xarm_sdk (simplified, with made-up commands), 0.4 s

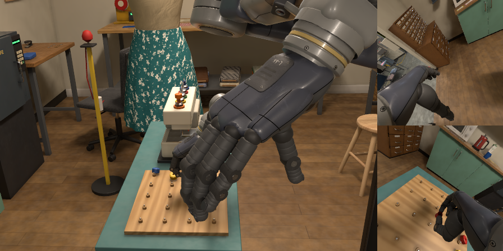R 444 -166 81, 0 13 -99, 100 -3 0, 2, tips 18 33 106, 18 58 109, 6 44 66, -10 41 59, -21 40 54. L 379 471 451, 0 0 -100, -96 -29 0, 96, tips 15 12 123, 21 -106 124, 4 -106 125, -13 -107 122, -28 -104 102. Base. Camera 437 805 661, 0 -92 -39, -100 2 -4
right.set_servo_cartesian([444.4, -165.5, 80.7, -180.0, -7.4, 88.0])
right.set_gripper_position(20)
right.move_thumb(17.9, 33.4, 106.3)
right.move_index(18.5, 57.7, 108.5)
right.move_middle(6.2, 43.8, 66.5)
right.move_ring(-9.9, 40.7, 58.9)
right.move_little(-21.3, 39.9, 53.7)
left.set_servo_cartesian([378.7, 470.7, 450.6, 179.9, -0.1, -72.9])
left.set_gripper_position(850)
left.move_thumb(15.1, 12.0, 123.1)
left.move_index(21.1, -105.7, 124.2)
left.move_middle(4.0, -106.2, 125.3)
left.move_ring(-12.5, -106.9, 121.5)
left.move_little(-28.1, -104.4, 102.2)
base.move(0.0, 0.0, 0.0)

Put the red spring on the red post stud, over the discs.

right.set_servo_cartesian([445.4, -238.8, 141.8, -179.9, -7.4, 89.4])
right.set_gripper_position(3)
right.move_thumb(18.1, 40.2, 102.8)
right.move_index(19.8, 48.8, 103.9)
right.move_middle(6.2, 43.8, 64.0)
right.move_ring(-9.9, 41.8, 56.3)
right.move_little(-21.4, 41.2, 51.7)
left.set_servo_cartesian([378.7, 469.9, 451.0, 179.9, -0.1, -72.9])
